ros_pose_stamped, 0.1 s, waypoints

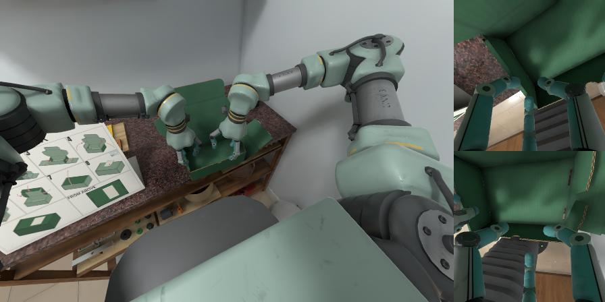R 429 -186 937, 6 20 -98, -51 -83 -20, 66, tips 0 -47 146, 31 18 147, -34 20 147. L 475 -40 917, 0 -3 -100, 0 -100 3, 35, tips 0 25 146, 22 -13 147, -22 -13 146. Base. Head -24 51. Camera 88 -33 1392, 57 -25 -78, -41 -91 0
right_pose: {position: {x: 0.4294, y: -0.1861, z: 0.9369}, orientation: {x: -0.958, y: 0.268, z: -0.002, w: 0.104}}
right_gripper: {position: 0.0659}
right_thumb: {thumb_x: 0.0000, thumb_y: -0.0473, thumb_z: 0.1464}
right_index: {index_x: 0.0309, index_y: 0.0176, index_z: 0.1465}
right_middle: {middle_x: -0.0344, middle_y: 0.0201, middle_z: 0.1466}
left_pose: {position: {x: 0.4746, y: -0.0398, z: 0.9172}, orientation: {x: 1.000, y: 0.000, z: 0.002, w: 0.015}}
left_gripper: {position: 0.0352}
left_thumb: {thumb_x: 0.0000, thumb_y: 0.0250, thumb_z: 0.1464}
left_index: {index_x: 0.0222, index_y: -0.0135, index_z: 0.1465}
left_middle: {middle_x: -0.0220, middle_y: -0.0134, middle_z: 0.1464}
base: {forward: 0.0000, left: 0.0000, turn_left: 0.000}
head: {pan: -0.422, tilt: 0.898}

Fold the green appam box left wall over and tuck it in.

right_pose: {position: {x: 0.4322, y: -0.1934, z: 0.9396}, orientation: {x: -0.906, y: 0.417, z: -0.002, w: 0.077}}
right_gripper: {position: 0.0517}
right_thumb: {thumb_x: 0.0000, thumb_y: -0.0383, thumb_z: 0.1464}
right_index: {index_x: 0.0244, index_y: 0.0139, index_z: 0.1465}
right_middle: {middle_x: -0.0275, middle_y: 0.0159, middle_z: 0.1465}
left_pose: {position: {x: 0.4755, y: -0.0363, z: 0.8928}, orientation: {x: 1.000, y: 0.001, z: 0.002, w: 0.018}}
left_gripper: {position: 0.0415}
left_thumb: {thumb_x: 0.0000, thumb_y: 0.0249, thumb_z: 0.1464}
left_index: {index_x: 0.0221, index_y: -0.0210, index_z: 0.1491}
left_middle: {middle_x: -0.0230, middle_y: -0.0196, middle_z: 0.1505}
base: {forward: -0.0002, left: 0.0000, turn_left: -0.001}
